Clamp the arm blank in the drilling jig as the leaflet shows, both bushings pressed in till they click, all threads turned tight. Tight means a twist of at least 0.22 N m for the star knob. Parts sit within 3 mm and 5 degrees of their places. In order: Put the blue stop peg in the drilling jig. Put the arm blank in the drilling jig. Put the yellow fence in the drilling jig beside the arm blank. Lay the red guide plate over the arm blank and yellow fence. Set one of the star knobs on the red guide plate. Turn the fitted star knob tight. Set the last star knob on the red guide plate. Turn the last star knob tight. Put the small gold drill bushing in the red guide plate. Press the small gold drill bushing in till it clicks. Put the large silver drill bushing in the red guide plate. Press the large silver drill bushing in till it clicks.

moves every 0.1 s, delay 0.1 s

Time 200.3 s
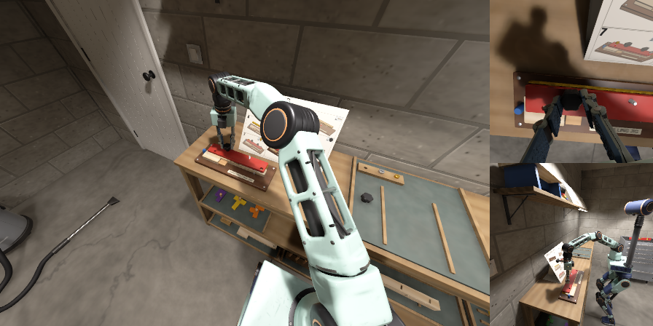C549 R478626394499600499598500478034e521545319

R500500500500552499500
R500500500500540499500
R500500500500526499500e498501500
R500500500500521499500
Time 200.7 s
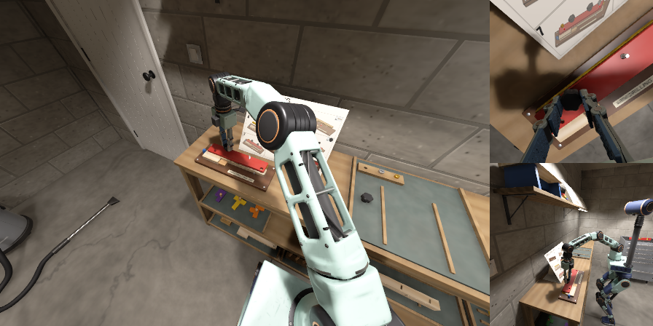C549 R478626394499600499558500419034e519544317

R500500500499520499500
R500500500499520499500
R500500500499520499500
R500500500499520499500
